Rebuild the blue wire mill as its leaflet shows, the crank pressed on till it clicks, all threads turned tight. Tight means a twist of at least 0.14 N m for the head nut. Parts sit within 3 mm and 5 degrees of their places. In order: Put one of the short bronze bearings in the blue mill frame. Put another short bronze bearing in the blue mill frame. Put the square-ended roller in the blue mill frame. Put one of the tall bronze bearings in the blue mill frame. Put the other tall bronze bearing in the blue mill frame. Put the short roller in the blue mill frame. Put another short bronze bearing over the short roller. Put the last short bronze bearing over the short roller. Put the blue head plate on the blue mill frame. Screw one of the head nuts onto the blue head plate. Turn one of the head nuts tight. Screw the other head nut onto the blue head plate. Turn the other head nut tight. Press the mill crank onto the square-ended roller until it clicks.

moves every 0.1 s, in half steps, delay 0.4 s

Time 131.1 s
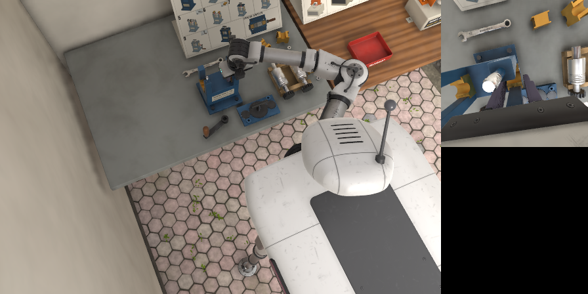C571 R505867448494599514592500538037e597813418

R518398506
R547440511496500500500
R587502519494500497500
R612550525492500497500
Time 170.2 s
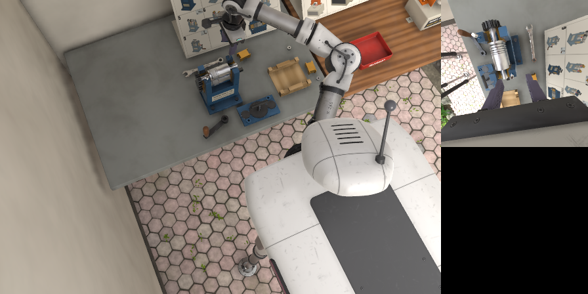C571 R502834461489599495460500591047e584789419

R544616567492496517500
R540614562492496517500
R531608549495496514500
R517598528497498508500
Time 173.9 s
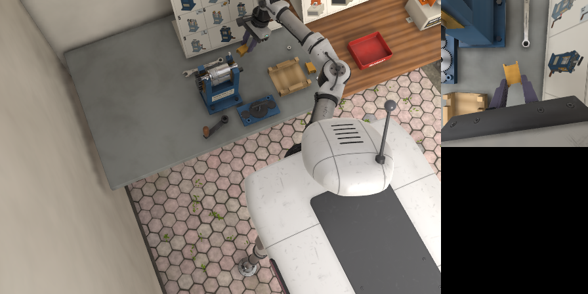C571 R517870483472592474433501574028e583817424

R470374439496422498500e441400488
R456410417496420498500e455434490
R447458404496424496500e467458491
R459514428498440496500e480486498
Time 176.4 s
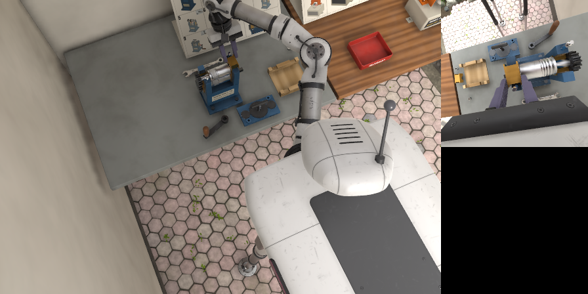C571 R502845454519591464408505462028e566791424

hold
hold
hold
R500504500
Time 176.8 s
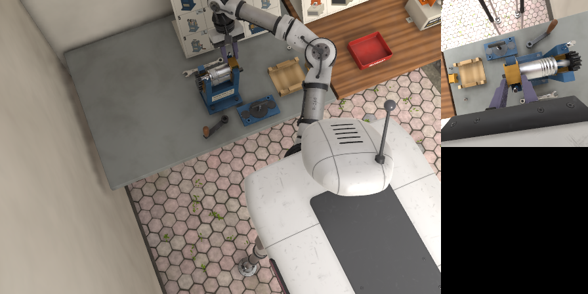C571 R503846454514593465407500462028e569791424

R502510500
R502514500
R502514500
hold
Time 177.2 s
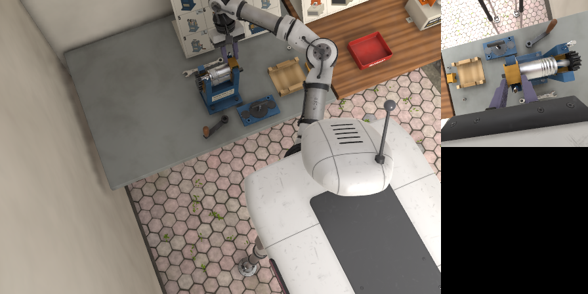C571 R503846454513593465407499462028e570791424

hold
hold
R502502500500500498510
R502502500500500498509
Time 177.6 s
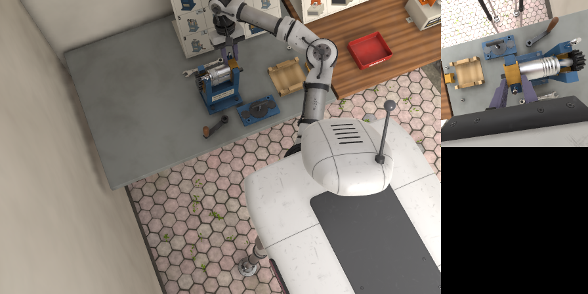C571 R503849454514593465407499462028e570792424

hold
R502502500500500500500
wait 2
R498484500
R498454500
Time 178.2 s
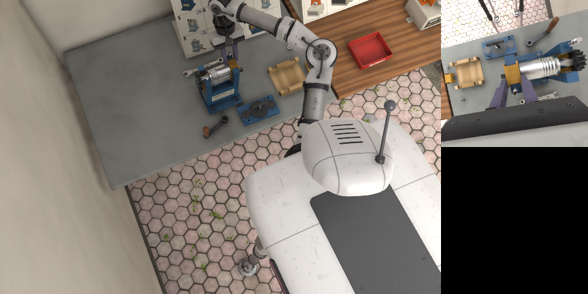C571 R503849454514593465407500462034e570793424

R519434492506500503511
R556440481514502505500
R597462471519504510500
R620490470525504510500
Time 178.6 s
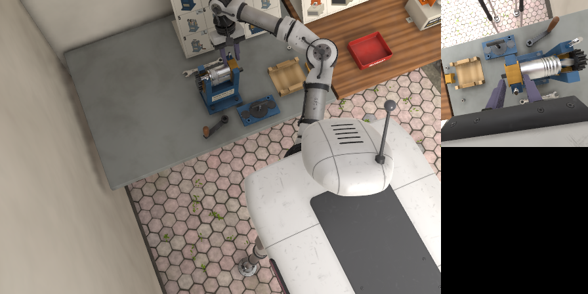C571 R503848454514593465407499462037e570792424

R629518478529506511500e651500418
R627544498531506511500e642542424
R620562522531504511500e626562428
R615574537529504511500
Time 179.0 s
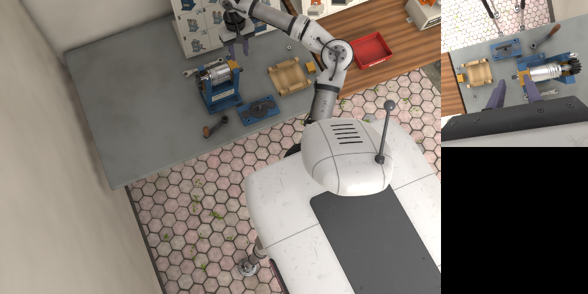C571 R516837450509596475407499464043e590783413

R610578543529504511500
R610580543529504509500
R610580543529504509500
R608578545531506509500
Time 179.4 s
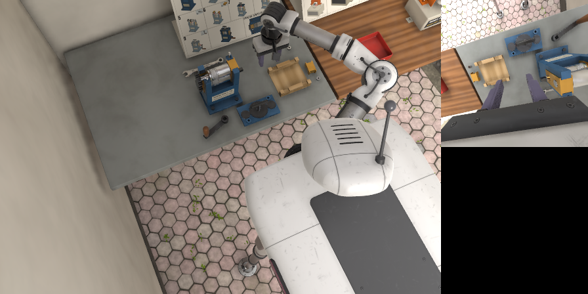C571 R541846451501600496406499467048e616792398

R606578545531506509500
R602578542529504509500
R581580532523504506500
R548582519514502503500
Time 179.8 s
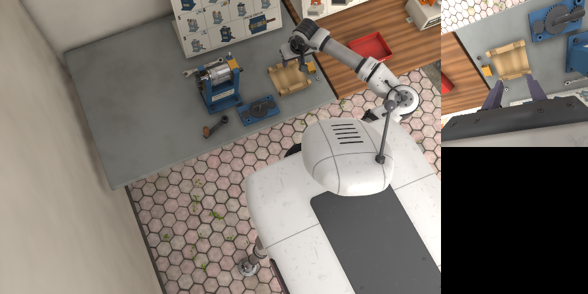C571 R561860459494599514405499469048e628801386

R517578508
R504566502
R498544500
R500520500
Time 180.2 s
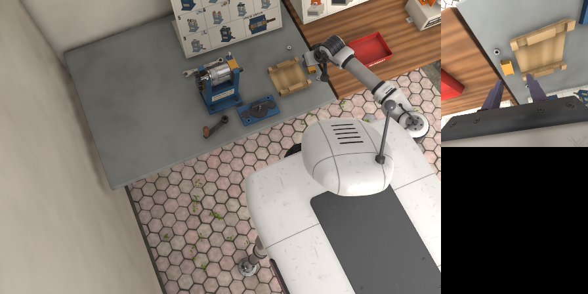C571 R582878468489593534404499472048e637818371

hold
hold
hold
R500504500
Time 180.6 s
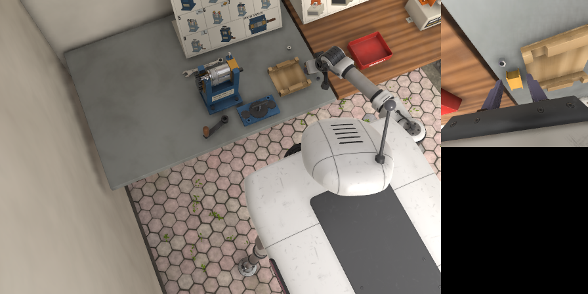C571 R583890469489593535404499472048e637823372

R502508500500500500460
R502506500500500500460
R502502500500500500460
R500500500
R500500500500500500465
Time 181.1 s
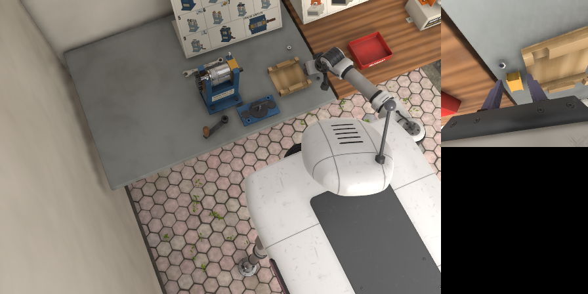C571 R584891469489593535404499472048e637823372

hold
hold
hold
hold
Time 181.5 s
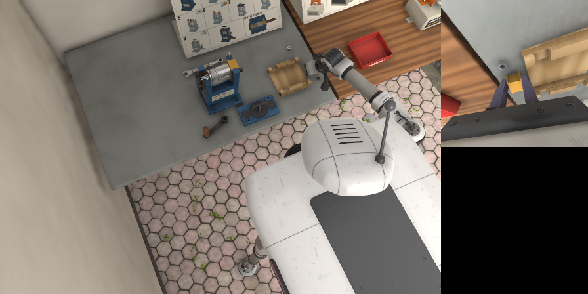C571 R584891469489593535404499472028e637823372

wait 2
R496472500
R488444497
R459424488500498500500
R424422476
R400424470498496502500
R393424467
R391424467498496502500
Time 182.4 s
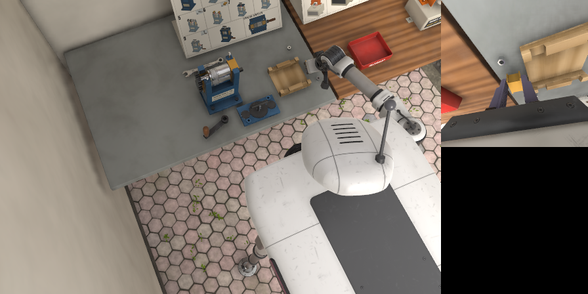C571 R582884468489593535404499472028e637818372

R391424467
R391424467498496502500
R391424467
R390424469498496502500
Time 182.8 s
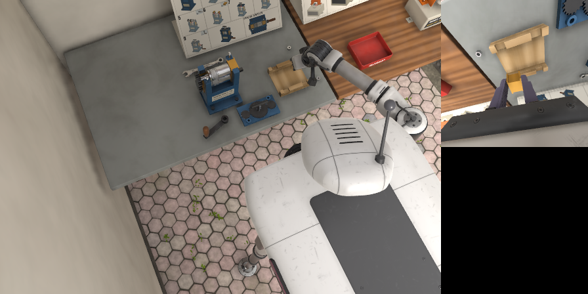C571 R565871463488593534405498470028e635811377

R390424469498496502500
R390424469498496504500
R391424467
R391426467500496502500
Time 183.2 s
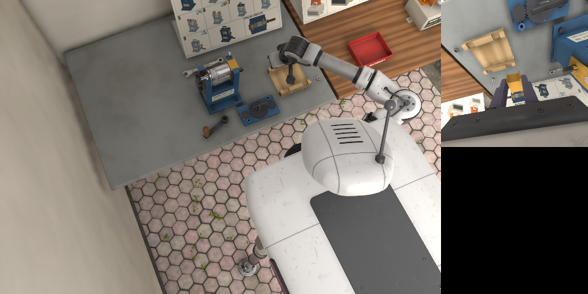C571 R543855456486594533405497468028e627801388

R389428467500496502500e418474560
R385442467498496502500e409494567
R379460464e399496566
R377482464498496502500e391508566
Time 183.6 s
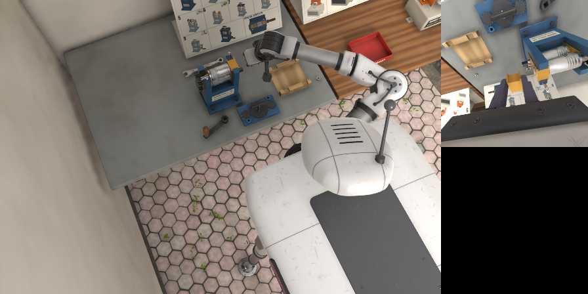C571 R517838448484594531406495466028e610788402

R385502465e396514556
R426534479
R471556491500498502500
R498562498
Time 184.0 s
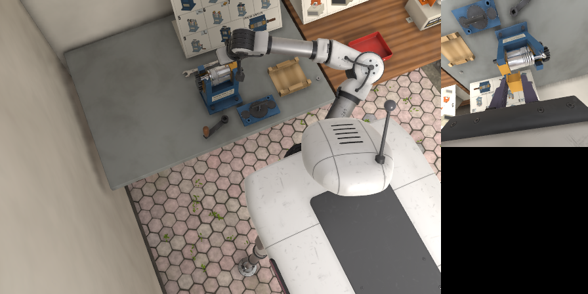C571 R497828442483594529407494464028e596787412

R504554500
R500532500
R500512500
hold
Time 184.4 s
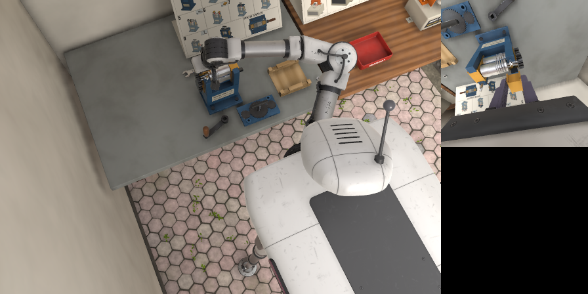C571 R481835437481594528408493462028e582792420

hold
hold
R500504500
R502508500
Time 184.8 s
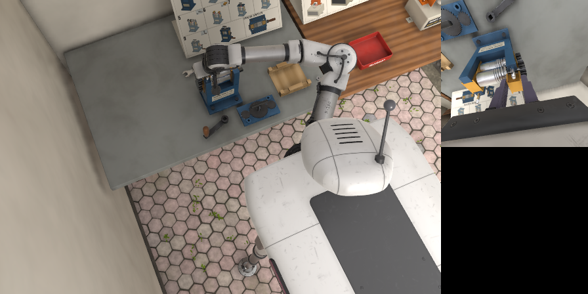C571 R481841437481594528408493462028e582794421

R502510500
R500508500
R498506500
R496504502
R496502502
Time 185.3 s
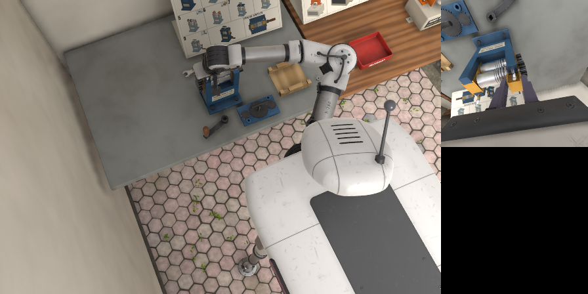C571 R481842437481594528408493462028e583794421

R496502502502500498500
R498504500506500497500
R498506500508500497500
R500508498508500497500
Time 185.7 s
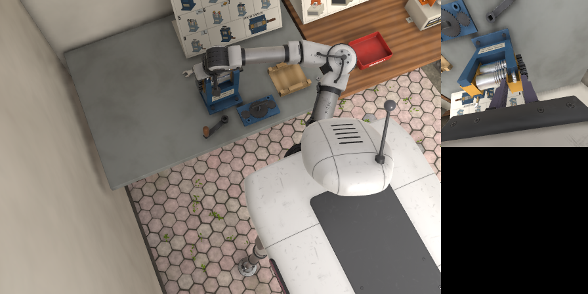C571 R481843437481594528408493462028e582795421

R500508498506500497500
hold
R500502500502500498500
hold
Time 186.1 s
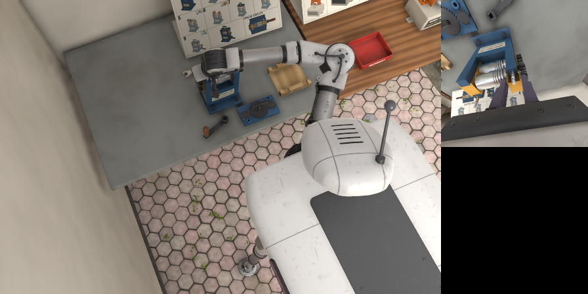C571 R480844437483594531408496462028e581794421

hold
R500504500
R500508500
R500510498
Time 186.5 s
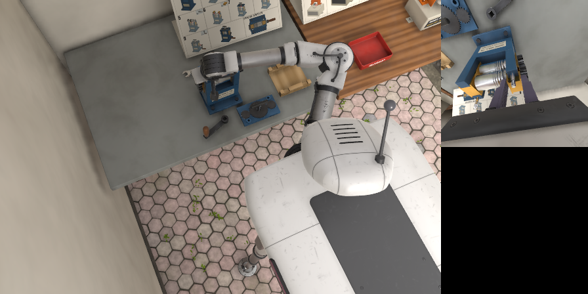C571 R480846437485593534407499462028e580793421

R500510498
R500506500
hold
hold
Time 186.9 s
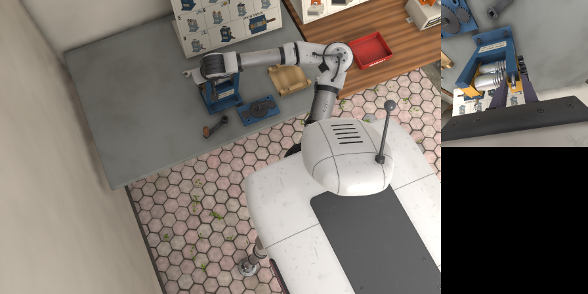C571 R480847437485593534407499462028e580793422

hold
R500500500500500500510
R500500500500500500509
hold
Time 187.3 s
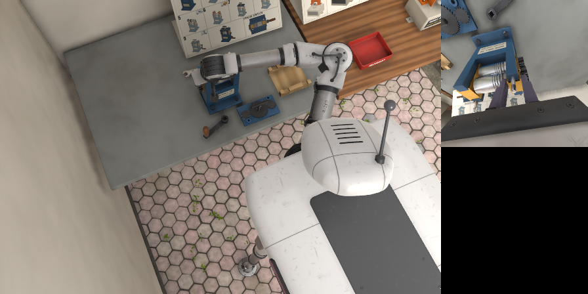C571 R480848437485593534407499462028e580794422

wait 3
R500484500
R500454500
R511446491498488500540
R529470475492470497540
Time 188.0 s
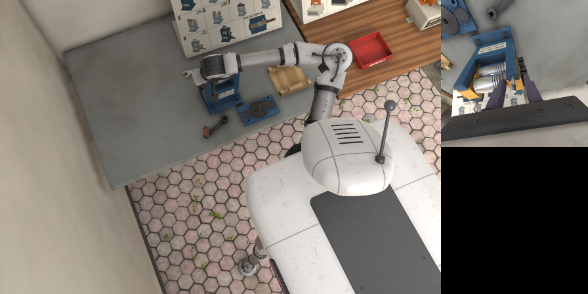C571 R480848437485593534408499462037e580794422

R553512455489446493540
R572550439485426486540
R585574434485412485540
R592582443486408481540e585580470
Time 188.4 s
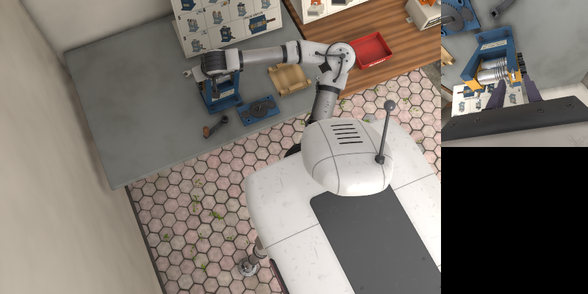C571 R482840436483593532410499457037e581791421

R600582464488406479529e576576465
R607582490490406477500e568564460
R609582513494406475500
R610580525500408476500
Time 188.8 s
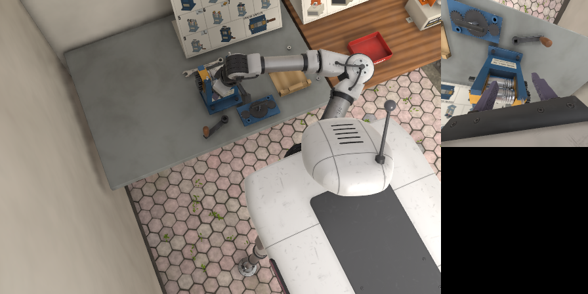C571 R499853423481598511451500413086e601805415

R592582525502424480500
R559584518501450488500
R527580509501476494500
R510570503
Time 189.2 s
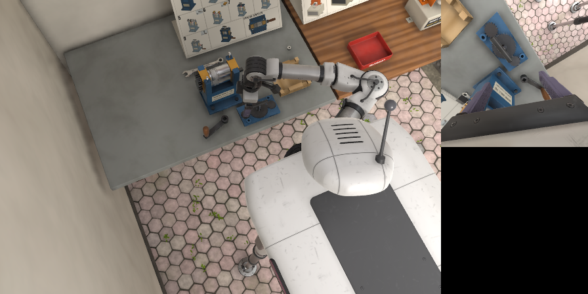C571 R518867423492600499506500400099e611814409

R502560500
R500554500502500500500e500532498
R498540500
R500520500
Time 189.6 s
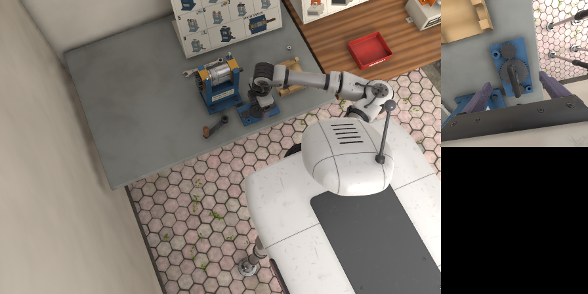C571 R529886426500600499537499407099e617822403

hold
hold
hold
R500506500
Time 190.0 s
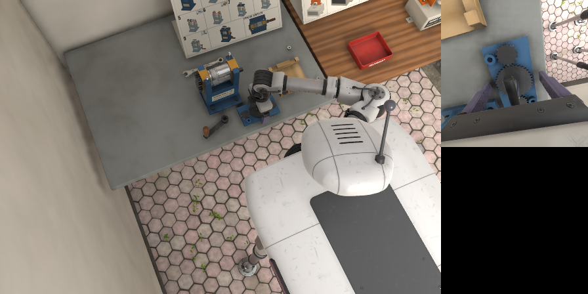C571 R529894427500600500537500407099e616826403

R502510500500498500460
R502508500500498500460
R500502502500500500460
hold
R500500500500500500460
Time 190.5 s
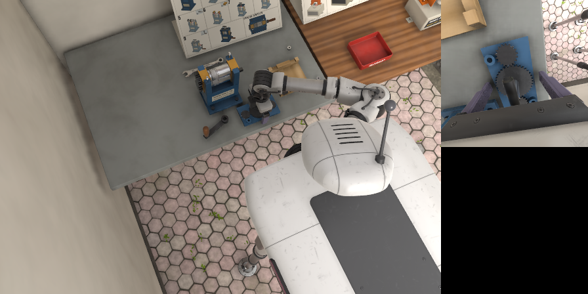C571 R529894427500600500537500407099e616827403

R500500500500500500490
R500500500500500500490
R500500500500500500490
hold
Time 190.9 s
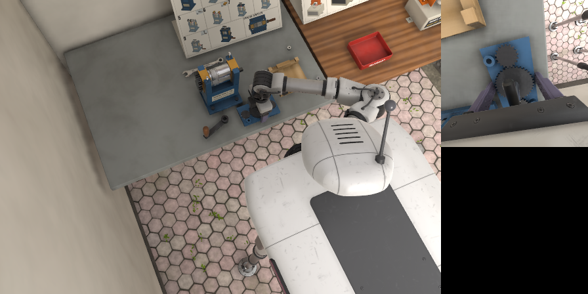C571 R529895427500600500537500407079e616827403

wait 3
R500472500
R498440502
R491402507
R485372509
R481360510e482442516
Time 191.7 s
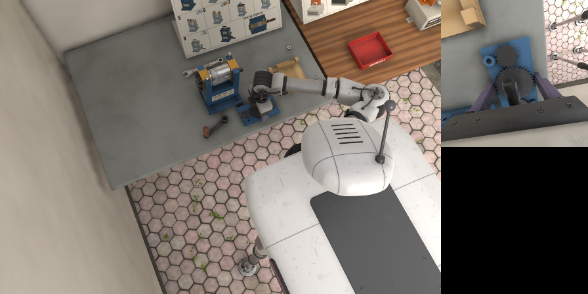C571 R529895427500600500537500407079e616827403

R479358512e480440516
R479360512e474432516
R477360514e470428515
R464366521e455432524
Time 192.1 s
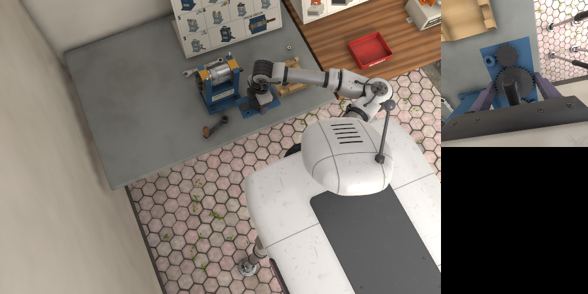C571 R527872428500600500537500407079e615816405

R447382529e439436532
R419420542502498500500e417448544
R405458551e405468551
R415488544e417486542
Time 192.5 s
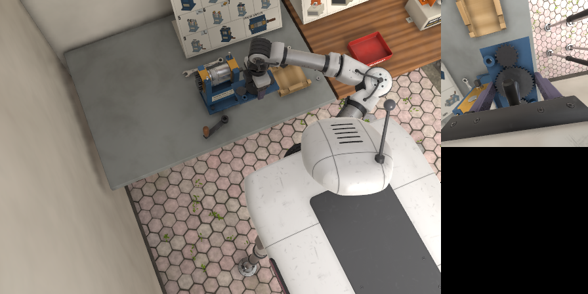C571 R523849430500600499537499407079e611806407

R441498530e443494527
R473500513e473496511
R491494505
hold
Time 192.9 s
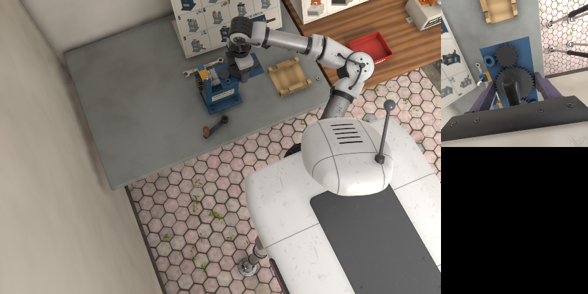C571 R506836439500600500538500408079e595796416

hold
R489492505
R477492510
R467492513
R467492513
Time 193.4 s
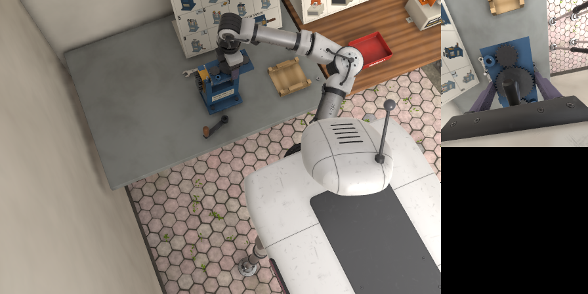C571 R501837441500600500538500408079e588796419

R469490511
R473490509
R483492506
hold
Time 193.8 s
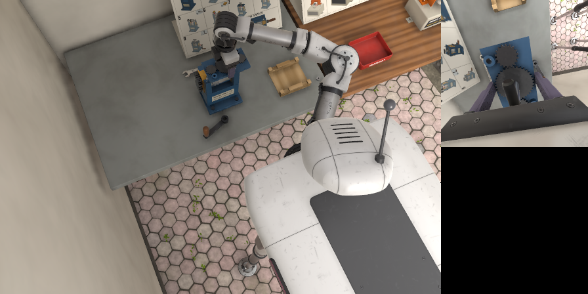C571 R497837443500600500538500408079e584796421

hold
hold
hold
R500490498
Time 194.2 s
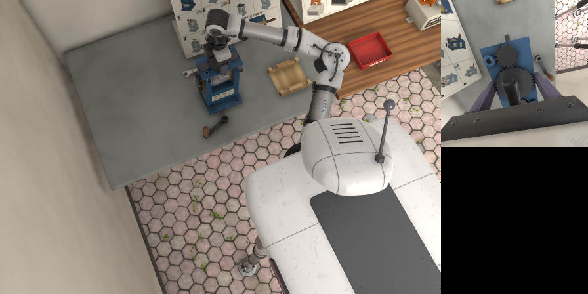C571 R491837445500600500538500408079e578795423

R500488496
hold
hold
hold
hold
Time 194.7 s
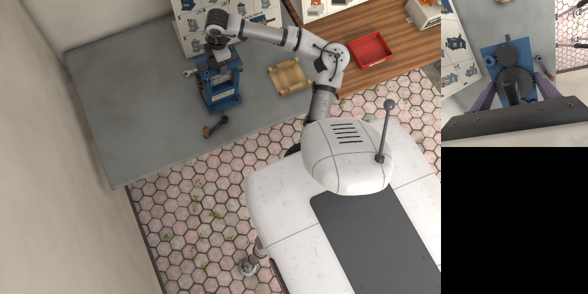C571 R491837446500600500538500408079e578795423

R502496500
R502500498
R500500498
R500498498
R500498500
R502500498
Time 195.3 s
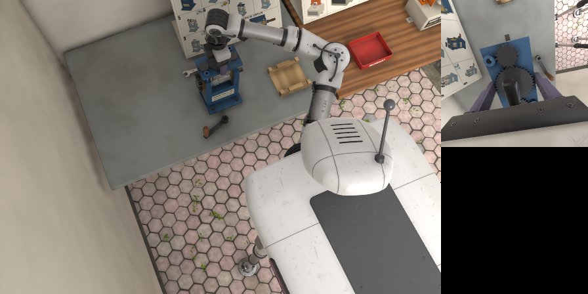C571 R491837445500600500538500408079e578795423

R500500498
R500498498
R500496500
hold
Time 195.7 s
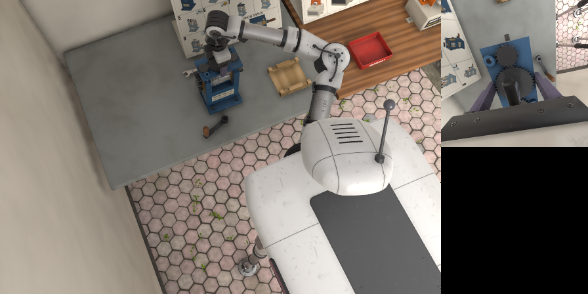C571 R491840445500600500538500408079e578796423

hold
hold
R500504498
R500518498
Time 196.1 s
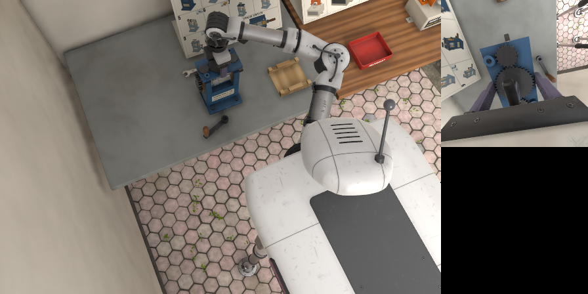C571 R491841445500600500538500408079e579797423

R500522498
R502512498
R502500498
hold
hold
